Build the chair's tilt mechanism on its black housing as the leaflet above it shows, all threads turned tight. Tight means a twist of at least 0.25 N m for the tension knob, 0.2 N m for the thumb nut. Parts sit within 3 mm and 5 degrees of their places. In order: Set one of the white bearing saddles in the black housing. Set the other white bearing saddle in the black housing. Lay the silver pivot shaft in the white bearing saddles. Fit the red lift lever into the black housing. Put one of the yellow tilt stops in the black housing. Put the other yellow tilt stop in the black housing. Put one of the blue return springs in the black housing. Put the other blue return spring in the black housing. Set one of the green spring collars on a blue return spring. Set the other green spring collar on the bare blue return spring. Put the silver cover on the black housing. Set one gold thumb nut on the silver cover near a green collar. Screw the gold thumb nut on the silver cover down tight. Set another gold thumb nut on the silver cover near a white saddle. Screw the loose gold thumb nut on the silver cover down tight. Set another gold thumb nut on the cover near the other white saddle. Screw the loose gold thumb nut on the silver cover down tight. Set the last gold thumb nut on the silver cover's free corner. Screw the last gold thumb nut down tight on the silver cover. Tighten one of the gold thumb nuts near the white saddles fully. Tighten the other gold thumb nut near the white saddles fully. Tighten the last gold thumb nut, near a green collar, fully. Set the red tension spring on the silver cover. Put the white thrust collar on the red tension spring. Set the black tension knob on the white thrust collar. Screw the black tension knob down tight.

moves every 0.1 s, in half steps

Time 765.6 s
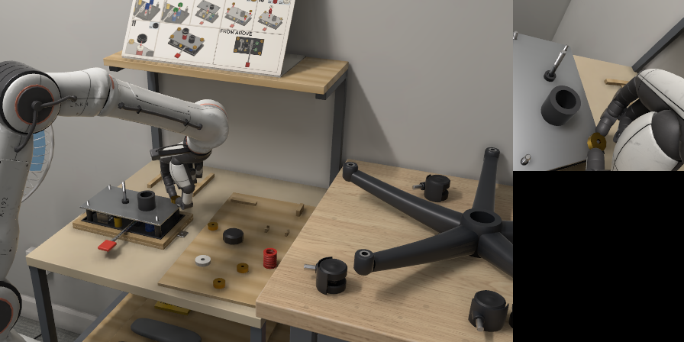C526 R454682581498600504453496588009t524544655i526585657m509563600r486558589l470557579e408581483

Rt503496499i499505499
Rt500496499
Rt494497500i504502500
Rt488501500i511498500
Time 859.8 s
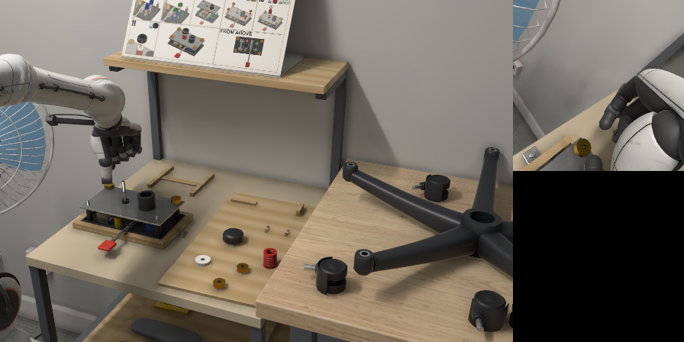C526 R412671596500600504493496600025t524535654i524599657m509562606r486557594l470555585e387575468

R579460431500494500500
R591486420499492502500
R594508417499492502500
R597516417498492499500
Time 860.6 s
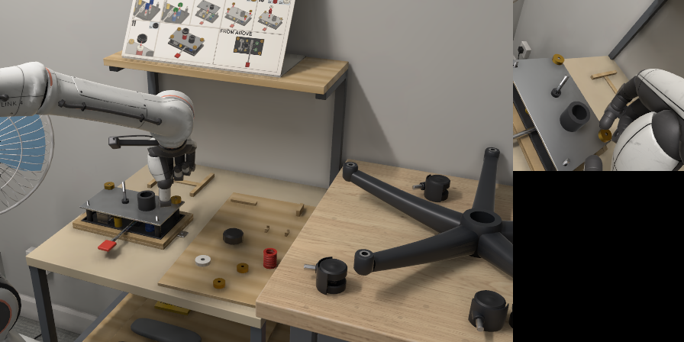C526 R451670563499600505480495598025t524534654i524599657m509562606r486557594l470555585e389575464

R597520417497490500500
R595520419498490499500
R594520417497490497500
R595520416496490499500
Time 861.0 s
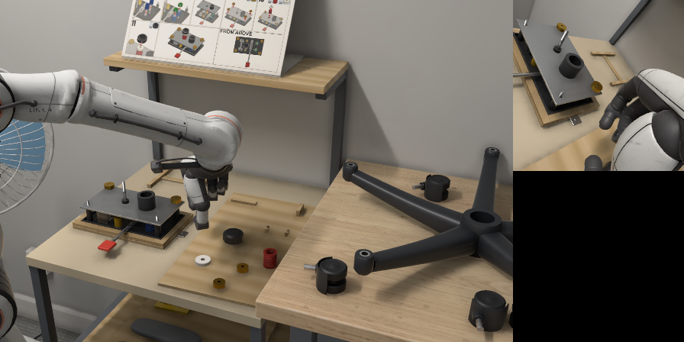C526 R471674545499600505473495596025t524534654i524599657m509562606r486557594l470555585e399577467

R597522417497492500500
R592526419497494500500
R584536425497494500500
R570546439498494499500
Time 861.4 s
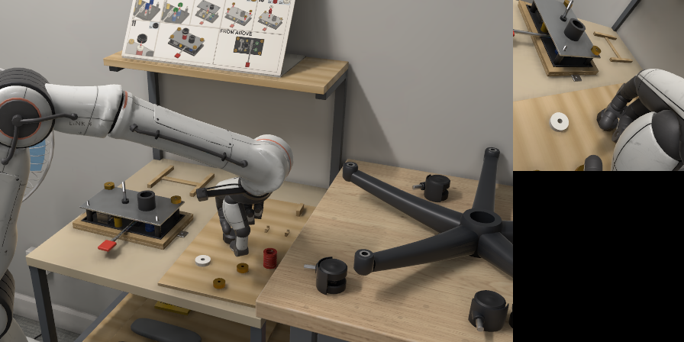C526 R491679528498600505468495595025t524534654i524599657m509562606r486557594l470555585e415581468

R544548462
R519542482
R503524497497500497500
R498508499
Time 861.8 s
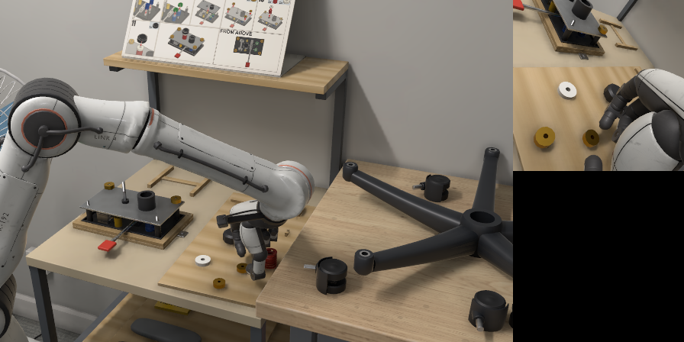C526 R497688523498600504466495594025t524534654i524599657m509562606r486557594l470555585e422584469

hold
hold
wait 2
R497498500
hold
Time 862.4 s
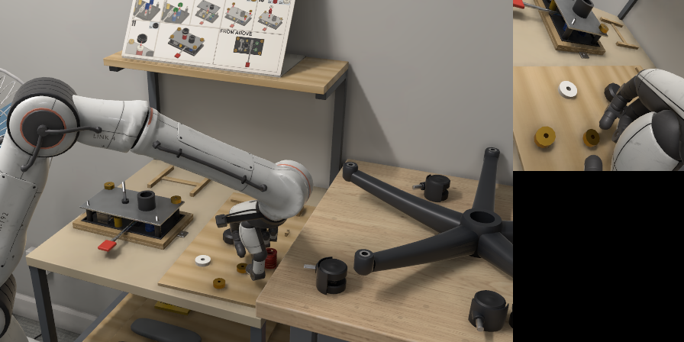C526 R497688523499600504466496594025t524534654i524599657m509562606r486557594l470555585e422584468

R497498500
hold
hold
R496500505500496500500t500502500i500497500
R494500510500490500500t500505500i500497499m500500499r500500499l500500499
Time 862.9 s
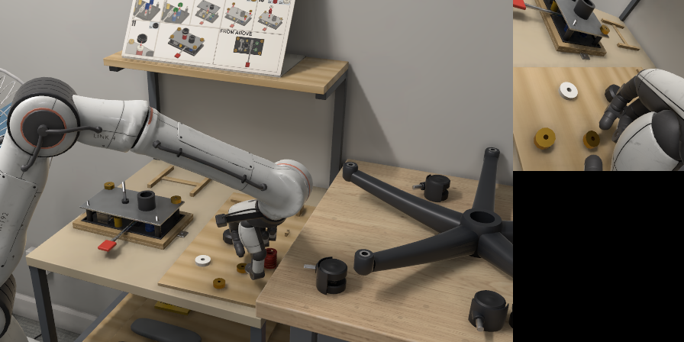C526 R497688524499600504464496593023t524535654i524598657m509562606r486557594l470555585e422584469

R492502515500482500500t500502500i500498500m500500499r499500500
R494508516500476500500m500499500
R495520512500480500500m500500501
R498528506500488500500l501500500
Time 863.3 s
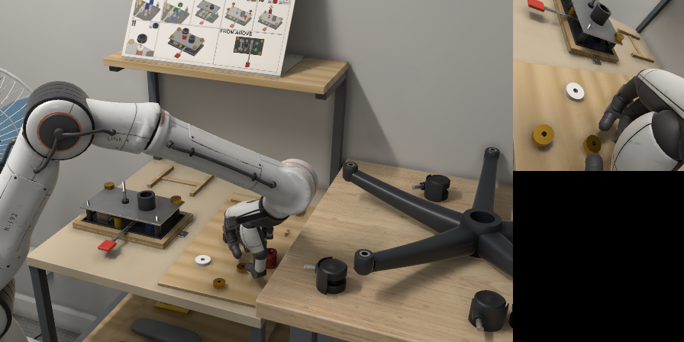C526 R496691527498600503451496587021t524537654i524597657m509562606r485557594l469555584e426586471

R497524500499494502500r501500500
R497516500
R497508500
hold
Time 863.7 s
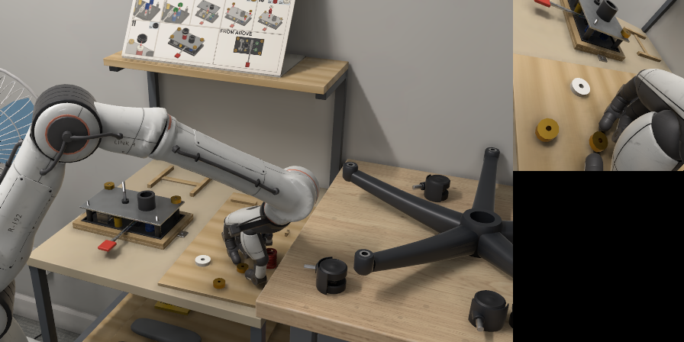C526 R495695527498600503449496586021t524537654i524597657m509562606r486557594l470555584e429588472

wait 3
R498500499
hold
R498502499t500503500i500497500
Rt501505501i501495500
Ri501495500
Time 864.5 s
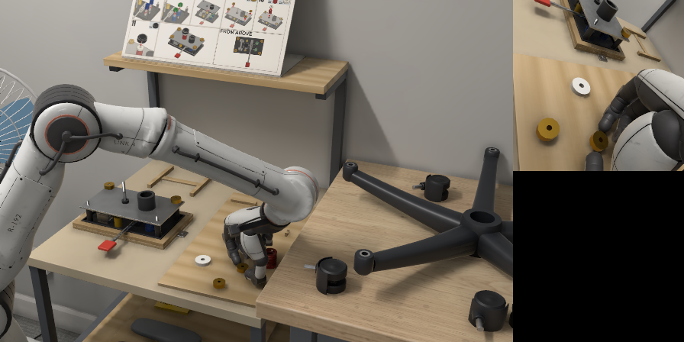C526 R496695527498600503449497586017t524539655i524593657m509562606r486557594l470555584e429588472

Rt500503500i500495500
Ri500495500
Rt500502500i500495500
R497500500t500503500i501494500
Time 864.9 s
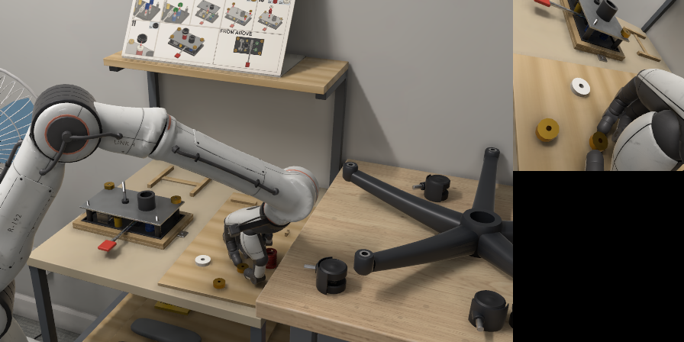C526 R495695527498600503450496586012t524542655i525589657m509562606r486557594l470555584e428588472

Rt500504500i501494500
R498502499t500504500i500499500
Rt500501499i500498498m500500499
Rt501503498i501496497m500500496r500500496l500501497
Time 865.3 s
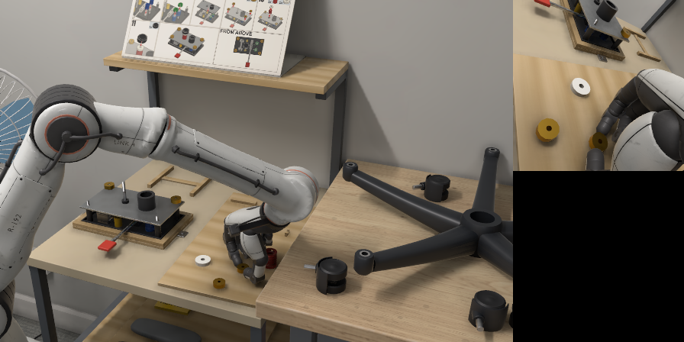C526 R495695527498600503449496586010t524543654i525587657m509562605r486557594l470555584e428588472

Ri501495497m500499495l501500496
Rt501504499i501495498m500500495r500500496l501501496
Rm500500495r499500496l501501496
R497498500m500500496r499500496
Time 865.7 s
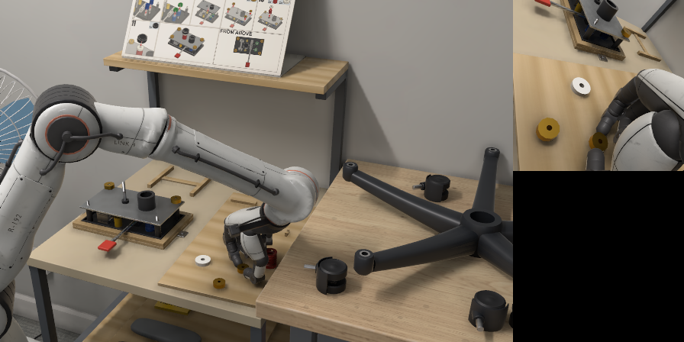C526 R496695527498600503449497586009t524543654i526586656m509562598r486557588l470557578e429588472

Ri500495499m500500496r500501496l500501497
Rm500500496r500501496l500501497
R498496499m500500496r500501496l500501497
R498490499m500500496r500501496l500501497
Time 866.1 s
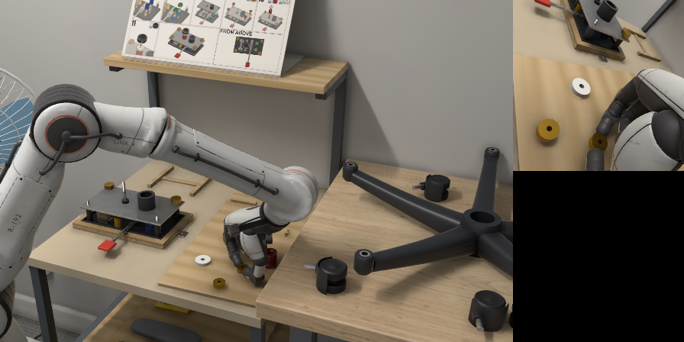C526 R495695527498600503449496586009t524543654i525586657m509562593r486558583l470558575e428588472

R497480500
R493470505m500501497r499502498l500501498
R482464511
R454460526m500502498r499502499
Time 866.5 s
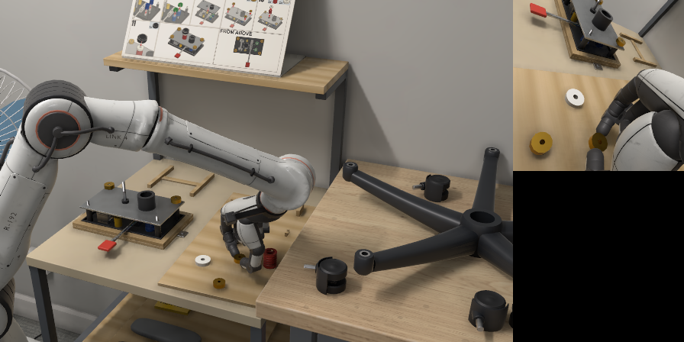C526 R493688529498600503450496586010t524543654i525586657m509563589r486560580l469559572e425586472

R425462540
R408466550
R404470552
R402470555502502501500
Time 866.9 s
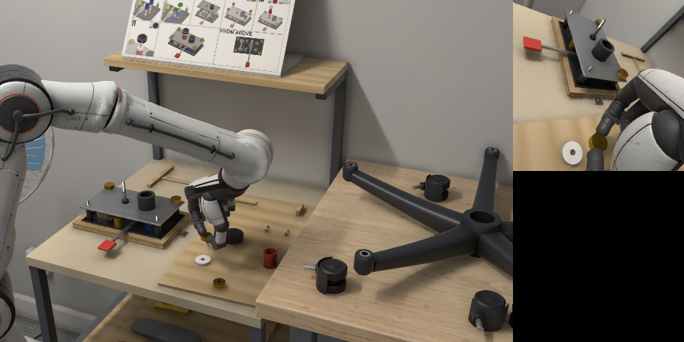C526 R473681540498600502450497586010t525543654i525586657m509564589r485560580l469559572e410580471

R403472553
R401472552
R403472553
R403472553
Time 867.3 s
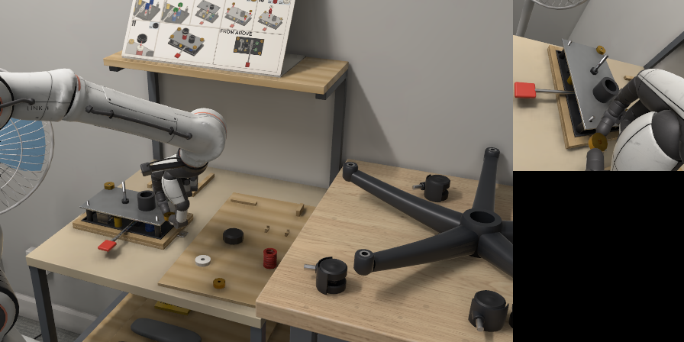C526 R452676551498600502450497587010t525543654i525586657m509564589r485560580l469559572e396576468

R403472553502502501500
R402472555
R404472555
R404472555
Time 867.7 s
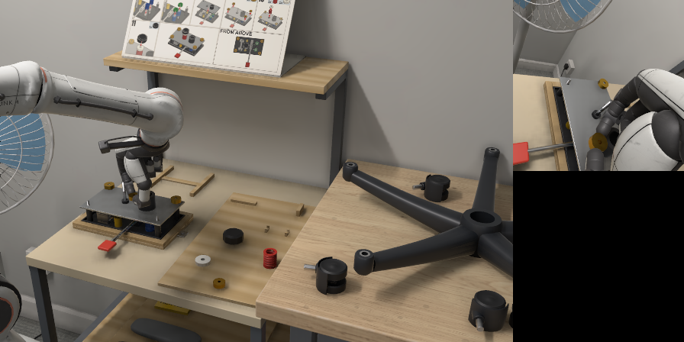C526 R431670563499600502451498587010t525543654i525586657m509564589r485560580l469559572e387575463

R403476553503502503500
R400484556
R406496553
R418520545
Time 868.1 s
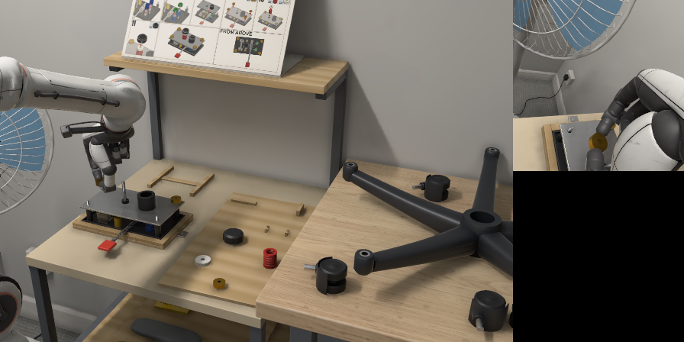C526 R409668575498600502452497588010t525543654i525586657m509564589r485560580l469559572e384575460

R441542534
R469546518
R489538506
R501520498
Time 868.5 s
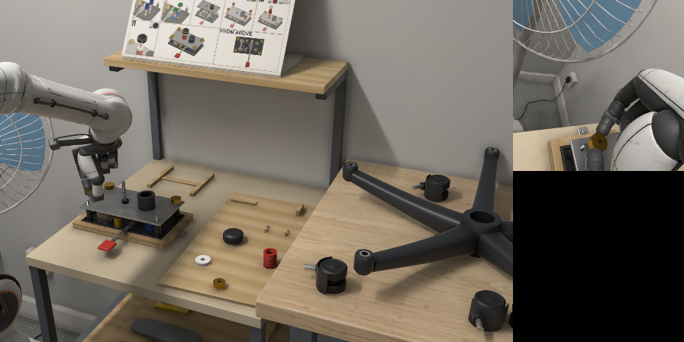C526 R403677579498600503452497588010t525543654i525586657m509564589r485560580l469559572e385575462

hold
R503498500
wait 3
R501498498
R503498497
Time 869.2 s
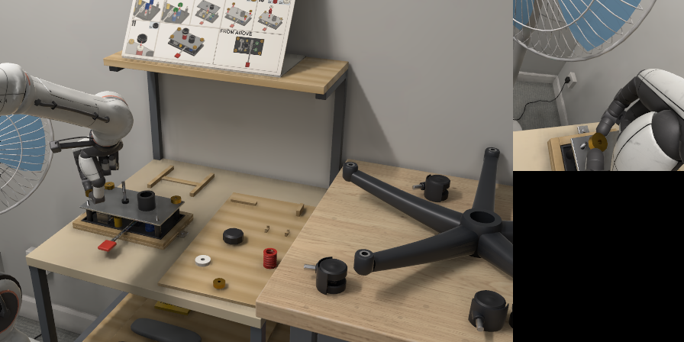C526 R403677579497600503452496588010t525543654i525586657m509564589r485560580l469559572e386575463

hold
hold
hold
R498500499
R496502499
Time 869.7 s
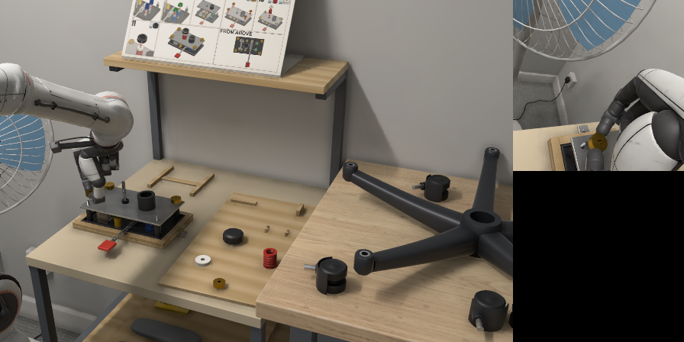C526 R403677579498600504452496588010t525543654i525586657m509564589r485560580l469559572e386575463

R493504496
R493504496500500497500
R493504496
R493504496
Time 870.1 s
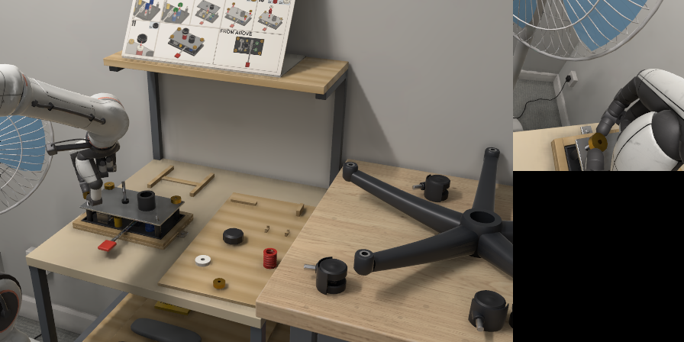C526 R402679578499600503452497588010t525543654i525586657m509564589r485560580l469559572e385575462

R495504496
R498506499
R500508497
R500508497
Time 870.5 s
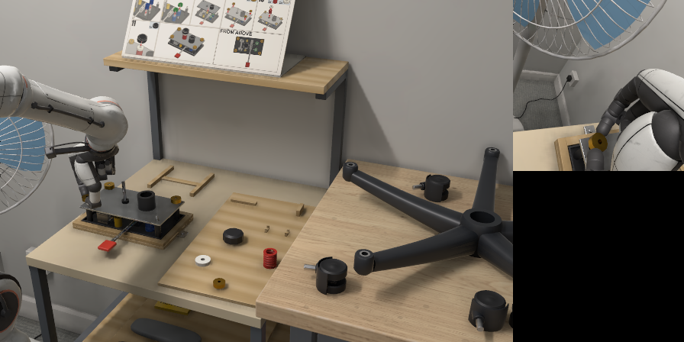C526 R401680578499600503452497588010t525543654i525586657m509564589r485560580l469559572e385575462

R501508498
R500510500
R500508500
R501498498
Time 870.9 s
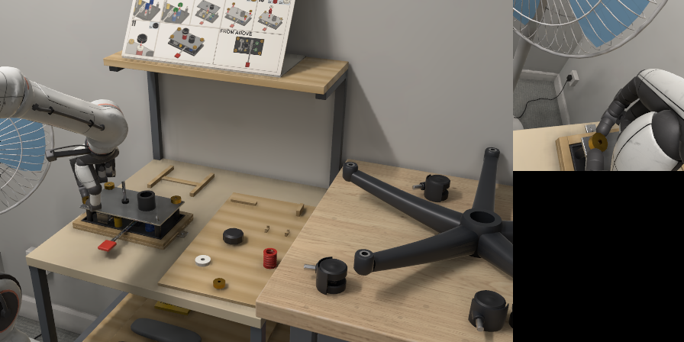C526 R401682578499600503452496588011t525543654i525585656m509564589r485560580l469559572e386575463

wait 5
Rt501505498i501495498
Rt500499499i500501499m500500502r500499502l500499502
Rt500495500i500505500m500499504r500499503l500499503
Rt497496500i503504500m500499504r500499504
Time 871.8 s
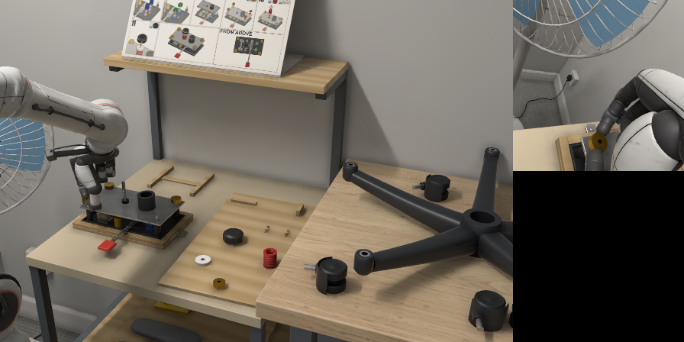C526 R401682578499600503452496588013t525541654i525588656m509563591r486559582l468559574e385575463

Rt491499500i508501500m500500503l501500502
Rt486503500i512497500m500500503r500500503l501500502
Rt486506500i512495500
Rt492506500i507494500m500500502r500500502l501499502
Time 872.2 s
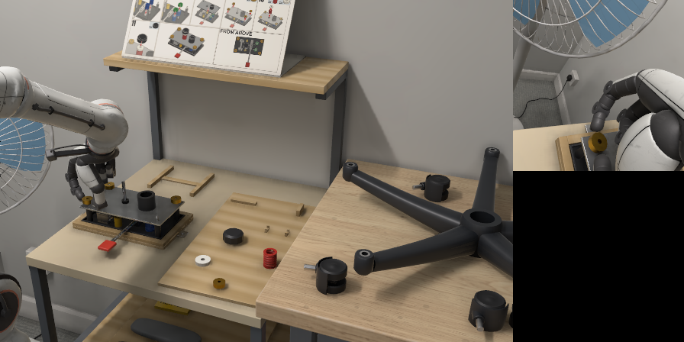C526 R401681578499600503452496588011t510542654i538587657m509563595r486559586l469558577e385575463

Rt500507500i501494499m500500502
Rt504507499i496493498r500500501
Rt505507499i495493498r500500501l500500501
Rt505504500i496495499m500500501
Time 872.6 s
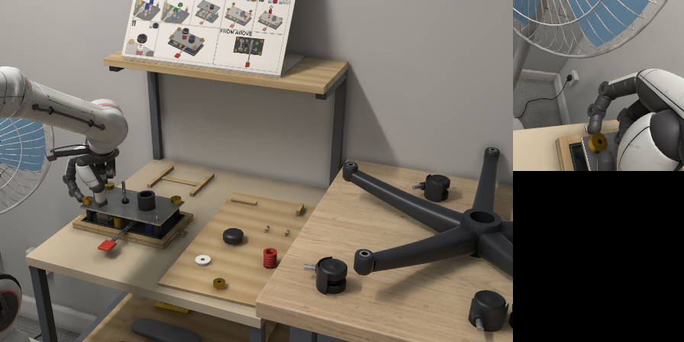C526 R401682578499600503452496588002t510549654i538581656m509563597r486559587l469558578e385575463

Rt506503499
Rt507502499i496497498r500500501
Rt508502498i495497497
Rt509502498i494497497
